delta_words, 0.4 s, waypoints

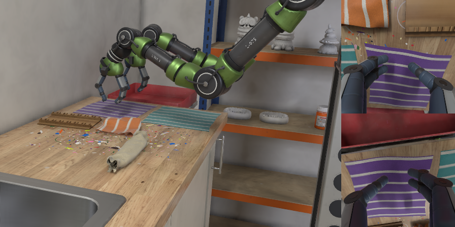R -136 343 1629, 0 100 0, 95 0 -33, 38, tips 0 -28 146, 12 27 146, -12 27 147. L -203 347 1425, 0 100 0, -96 0 29, 38, tips 0 28 145, 12 -27 146, -12 -27 147. Base. Camera 1330, 1 27 96, 100 -5 0

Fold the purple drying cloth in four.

R left 29 down 32 away 7 ccw 1 close 1t500500500i500500500m500500500 L left 30 down 29 away 14 tipaway 0 open 1t500500500i500500500m500500500 B500500500
